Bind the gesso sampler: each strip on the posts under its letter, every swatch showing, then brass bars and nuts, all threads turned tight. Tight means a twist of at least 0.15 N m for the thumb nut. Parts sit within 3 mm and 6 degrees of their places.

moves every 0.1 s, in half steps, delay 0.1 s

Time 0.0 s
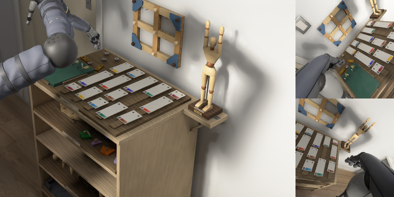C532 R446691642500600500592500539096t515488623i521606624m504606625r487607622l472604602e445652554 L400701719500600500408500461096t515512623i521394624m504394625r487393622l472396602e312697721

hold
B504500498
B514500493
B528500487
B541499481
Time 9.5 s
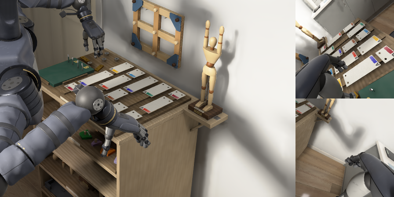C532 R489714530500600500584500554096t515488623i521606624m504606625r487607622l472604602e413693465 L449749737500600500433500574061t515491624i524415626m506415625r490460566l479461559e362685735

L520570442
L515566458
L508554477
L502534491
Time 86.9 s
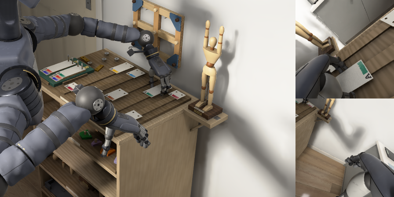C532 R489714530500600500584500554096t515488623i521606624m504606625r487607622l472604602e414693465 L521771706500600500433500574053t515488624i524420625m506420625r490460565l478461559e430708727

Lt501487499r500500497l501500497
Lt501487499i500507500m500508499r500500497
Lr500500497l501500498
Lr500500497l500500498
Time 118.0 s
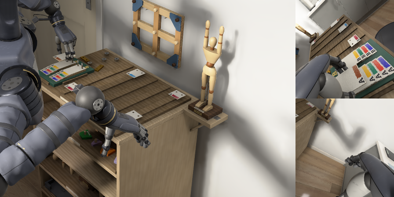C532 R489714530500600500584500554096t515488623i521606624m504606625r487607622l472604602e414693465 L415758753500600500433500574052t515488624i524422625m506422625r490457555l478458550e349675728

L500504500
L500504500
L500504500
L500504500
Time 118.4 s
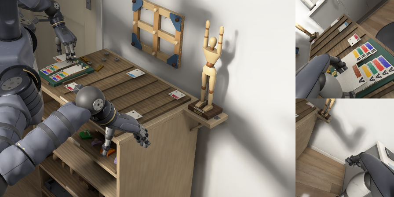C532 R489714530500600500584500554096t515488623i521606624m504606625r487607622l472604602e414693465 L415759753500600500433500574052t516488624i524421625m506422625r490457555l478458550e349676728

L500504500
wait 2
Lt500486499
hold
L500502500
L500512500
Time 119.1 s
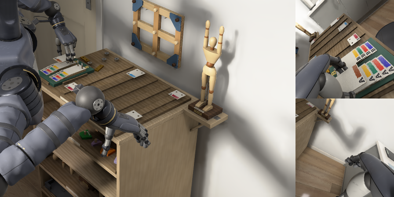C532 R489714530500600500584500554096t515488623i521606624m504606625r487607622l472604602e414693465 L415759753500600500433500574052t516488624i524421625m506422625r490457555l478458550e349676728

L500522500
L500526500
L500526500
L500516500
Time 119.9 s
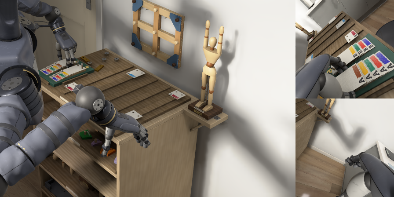C532 R489714530500600500584500554096t515488623i521606624m504606625r487607622l472604602e414693465 L415765753500600500433500574052t515488624i524421625m506422626r490457555l478458550e351677729

Lt500501500i500499500m500499500
Lt500503500i500497500m500497500
Lt500503500m500497500
Li500497500
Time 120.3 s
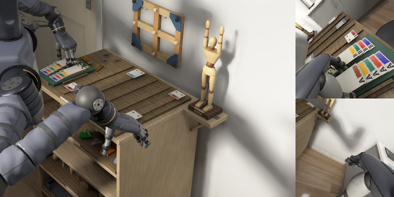C532 R489714530500600500584500554096t515488623i521606624m504606625r487607622l472604602e414693465 L415765753500600500433500574059t516492625i524418626m506418626r490457555l478458550e351677729

L500496500t500499500m500497500r500501502l500501501
L500480500r500502506l501502505
L501460498r500502504l501502504
L517446478r500501507l501501506
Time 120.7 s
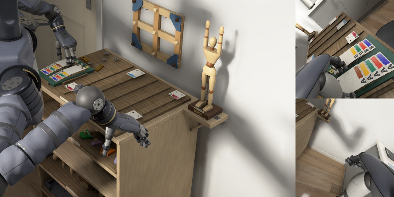C532 R489714530500600500584500554096t515488623i521606624m504606625r487607622l472604602e414693465 L415761753500600500433500574059t516491625i524417626m506416626r490459560l478460554e349676728

L535442456r500501505
L550460435r500501504l500501504
L560484422r500500502l500500502
L565500416r500500501
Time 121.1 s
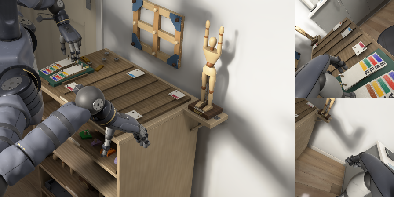C532 R489714529500600500584500554096t515488623i521606624m504606625r487607622l472604602e414693465 L425752740500600501433499574059t516490625i524417626m506416626r490460565l478461559e348673727

L564504414
L564504414499502498500
L564504414
L566504414
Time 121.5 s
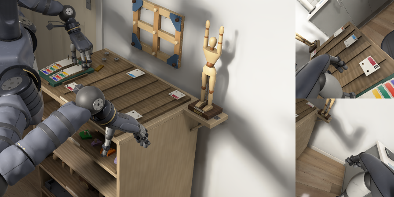C532 R489714530500600500584500554096t515488623i521606624m504606625r487607622l472604602e414693465 L439753721500600501433499574059t516490625i524417626m506416626r490460566l478461559e354675730

L567504416498502501500
L565504416
L564504414499502498500
L564502414499502498500
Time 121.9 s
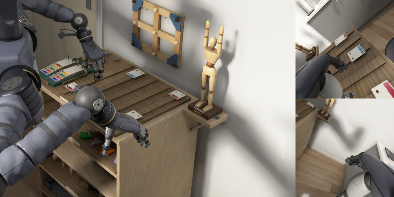C532 R489714530500600500584500554096t515488623i521606624m504606625r487607622l472604602e414693465 L454754702500600500434500575059t516490625i524417626m506416626r490460566l478461559e367682736

L564504414500502500500
L565504416
L564504414500502500500
L564504414
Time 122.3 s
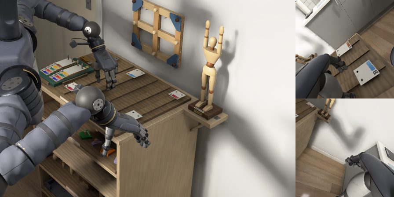C532 R489714530500600500584500554096t515488623i521606624m504606625r487607622l472604602e414693465 L468755683499600500436499577059t516490625i524417626m506416626r490460566l478461559e385694739

L565504416
L565502416499500498500e604542484
L564504414499502498500
L562516419
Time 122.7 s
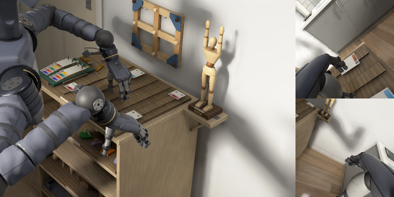C532 R489714530500600500584500554096t515488623i521606624m504606625r487607622l472604602e414693465 L484756662500600500437500577059t516490625i524417626m506416626r490460566l478461559e408704736

L557528425
L539538447
L519542472
L506528492
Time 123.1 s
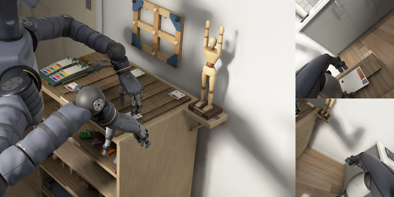C532 R489714529500600500584500554096t515488623i521606624m504606625r487607622l472604602e414693465 L491765652499600500437499577059t516490625i524417626m506416626r490460566l478461559e422712729

L502510499
hold
hold
L501510502t499501500i500499500
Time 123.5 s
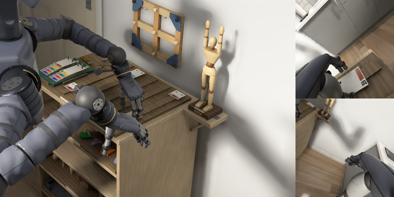C532 R489714530500600500584500554096t515488623i521606624m504606625r487607622l472604602e414693465 L491765652500600500437500577059t516490625i524417626m506416626r490460566l478461559e422713729

L503520503
L501524502i500499500
L500520500
L500514500
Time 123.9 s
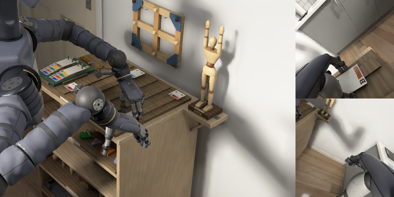C532 R489714530500600500584500554096t515488623i521606624m504606625r487607622l472604602e414693465 L492770653500600500437500577060t515491625i524416626m506416626r490460566l478461559e422715728

L500508500
L500504500
Lm500499500
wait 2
Lt500496500i500505500m500505500
hold
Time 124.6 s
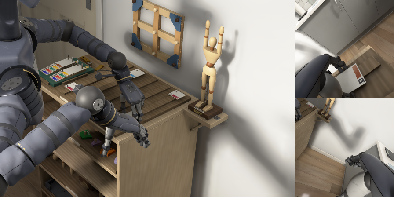C532 R489714530500600500584500554096t515488623i521606624m504606625r487607622l472604602e414693465 L492771653500600500437500577060t515491625i524416626m506416625r490460566l478461559e422715728

Lt500496500i500505500m500505500
Lt500501500i500500499m500505500
Lm500505500
Lm500506500
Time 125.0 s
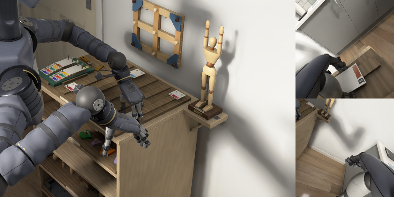C532 R489714529500600500584500554096t515488623i521606624m504606625r487607622l472604602e414693465 L492770653500600500437500577055t515489625i524420625m506420626r490460566l478461559e422715728

Lt500499500i500501501m500501500
Lt500493500i500503501m500503499r500500499l501500499
Lt501487499i499506500m500505498r500500497l501500497
Lt501486498i499506499m500507498
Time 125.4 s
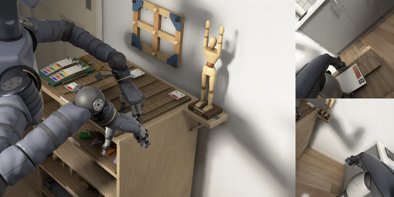C532 R489714530500600500584500554096t515488623i521606624m504606625r487607622l472604602e414693465 L492771653500600500437500577053t515489625i524420626m506421625r490460565l479461559e422715728

Lr500500497l501500497
Lt501487499i500508500m500508499r500500497
Lt500487499l500500498
Li500507499r500500497l500500498
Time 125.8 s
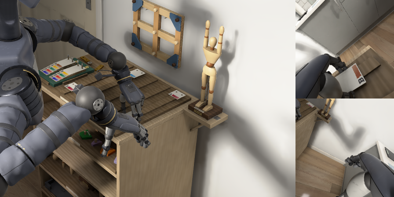C532 R489714530500600500584500554096t515488623i521606624m504606625r487607622l472604602e414693465 L492771653500600500437500577052t515488624i524421626m507421625r490460561l479460555e422715728

hold
L500498500r500499497l500499498
L500492500
L500476500
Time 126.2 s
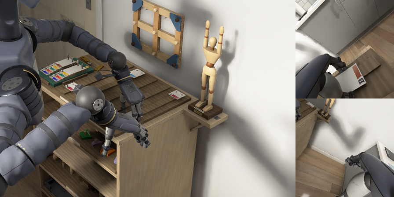C532 R489714530500600500584500554096t515488623i521606624m504606625r487607622l472604602e414693465 L492770653500600500437500577052t515488624i524422625m507422625r490459558l479460553e422715728

L498458501r500499498l500499498
L489444514
L475432535
L458438556r500498499
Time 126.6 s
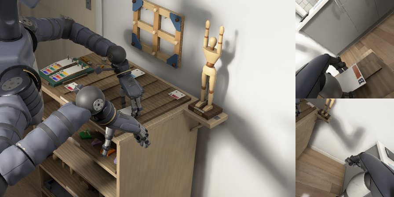C532 R489714529500600500584500554096t515488623i521606624m504606625r487607622l472604602e414693465 L490760655500600500437500577052t515488624i524422625m507422625r490458556l478459551e418710732

L445462575
L436484586500498500500
L434496586
L434500586
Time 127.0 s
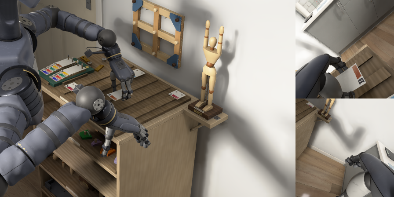C532 R489714530500600500584500554096t515488623i521606624m504606625r487607622l472604602e414693465 L478753672501600500436500577052t515488624i524422625m507422625r490457555l478459551e397700739

L436500588501498502500
L436500588
L434502588
L434502588500498500500
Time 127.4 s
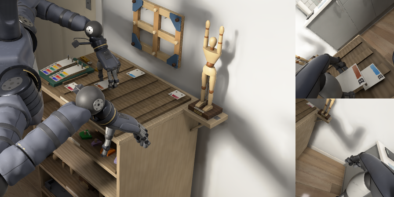C532 R489714530500600500584500554096t515488623i521606624m504606625r487607622l472604602e414693465 L464753691500600500435500576052t515488624i524422625m507422625r490457555l478459551e375687738

L436500586e425452480
L436500588
L436500588501498502500t502486499
L434502588
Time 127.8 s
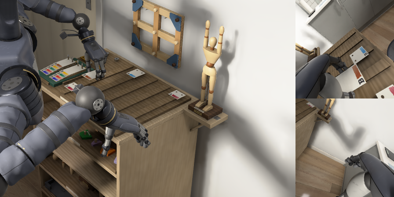C532 R489714530500600500584500554096t515488623i521606624m504606625r487607622l472604602e413693465 L449753710501600500434500575052t515488624i524422625m507422625r490457555l478459551e360678734

L434502586
L436502586500500500500
L436504586
L445512575
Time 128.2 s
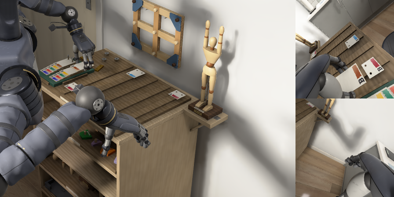C532 R489714530500600500584500554096t515488623i521606624m504606625r487607622l472604602e413693465 L435754729500600500433500574052t516488625i524422625m507422625r490457555l478459551e352674729

L461520553
L477520530
hold
Lt500486498
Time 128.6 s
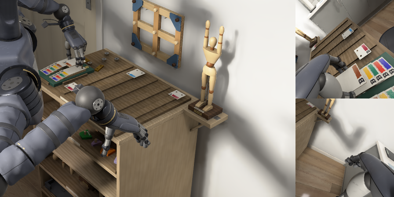C532 R489714530500600500584500554096t515488623i521606624m504606625r487607622l472604602e413693465 L427757739500600500433500574052t516488625i524422625m507422625r490457555l478459551e351674729

hold
hold
L501504502
L501506502
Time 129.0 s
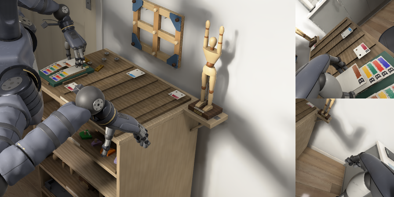C532 R489714530500600500584500554096t515488623i521606624m504606625r487607622l472604602e413693465 L428757739500600500433500575052t515488624i524422625m507422625r490457555l478459551e351674729

L501506502
L500504500
L500504500
L500504500
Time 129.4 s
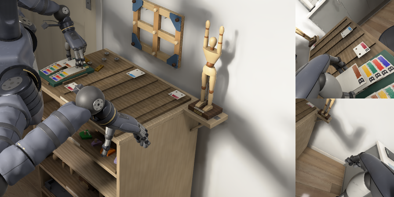C532 R489714530500600500584500554096t515488623i521606624m504606625r487607622l472604602e414693465 L428758739500600500433500575052t515488624i524422625m507422625r490457555l478459551e352674729

L500504500
L500504500
hold
hold
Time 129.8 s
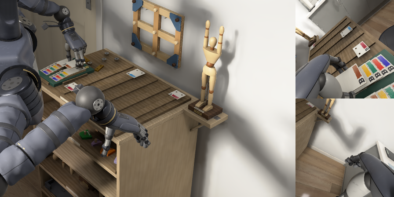C532 R489714530500600500584500554096t515488623i521606624m504606625r487607622l472604602e414693465 L428759739500600500433500575052t515488624i524422625m507422625r490457555l478459551e352675729

hold
L499500498
hold
L499502498
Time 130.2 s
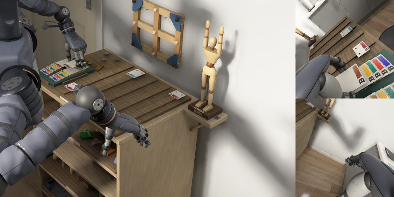C532 R489714530500600500584500554096t515488623i521606624m504606625r487607622l472604602e414693465 L428759739500600500433500575052t515488624i524422625m507422625r490457555l478459551e352675729

L502502499
hold
L501498502
hold
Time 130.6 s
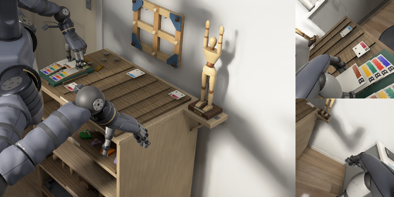C532 R489714530500600500584500554096t515488623i521606624m504606625r487607622l472604602e414693465 L428760739500600500433500574052t515488624i524422625m507422625r490457555l478459551e352675730

L499500502
hold
L498500501
L499500498
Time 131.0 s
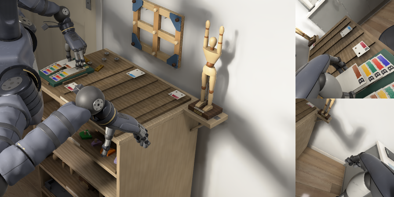C532 R489714530500600500584500554096t515488623i521606624m504606625r487607622l472604602e414693465 L428760739500600500433500574052t515488624i524422625m507422625r490457555l478459551e352675729

hold
hold
hold
L500510500t499486499
